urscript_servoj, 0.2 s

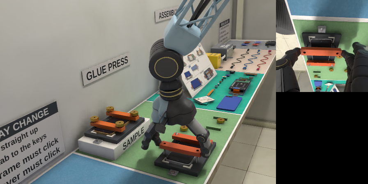R joints -29 20 -2 125 -22 39 25, 539 169 904, 9 -23 -97, 94 33 0, 123, tips 0 -77 176, 30 99 175, 0 69 178, -30 95 176. Torso joints 433. Base. Camera 33 704 1334, 74 -58 -34, -64 -77 -7
servoj([-0.5077, 0.3535, -0.0394, 2.1805, -0.3808, 0.6736, 0.4403])
rq_move(50)
set_thumb([0.000, -0.077, 0.176])
set_index([0.030, 0.099, 0.175])
set_middle([0.000, 0.069, 0.178])
set_ring([-0.030, 0.095, 0.176])
set_torso([0.433])
set_base([0.000, 0.000, 0.0000])

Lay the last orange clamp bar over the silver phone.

servoj([-0.5101, 0.3636, -0.0418, 2.1837, -0.3853, 0.6601, 0.4468])
rq_move(75)
set_thumb([0.000, -0.067, 0.178])
set_middle([0.000, 0.054, 0.179])
set_base([0.000, 0.000, -0.0001])
